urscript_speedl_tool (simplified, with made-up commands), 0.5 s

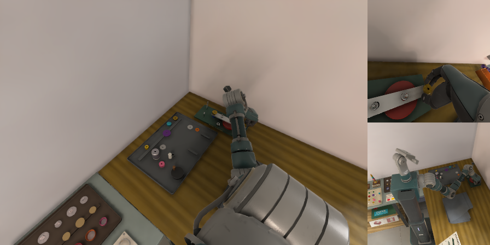R 298 625 546, 0 100 1, 98 0 21, 26, tips 16 27 124, 24 68 125, 5 69 125, -10 41 56, -22 42 51. Base. Head -46 48. Camera 683, 0 75 67, 100 0 0

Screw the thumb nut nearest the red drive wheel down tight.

speedl(in_tool([-0.002, -0.001, -0.001, 0.00, 0.00, -2.06]), a=5)
rq_move(169)
set_thumb([0.000, -0.002, 0.000])
set_index([0.000, 0.000, 0.000])
set_middle([0.002, 0.002, 0.000])
set_ring([0.000, -0.001, 0.008])
set_little([-0.001, -0.002, 0.007])
set_base([0.000, 0.000, 0.000])
set_head([0.00, 0.00])
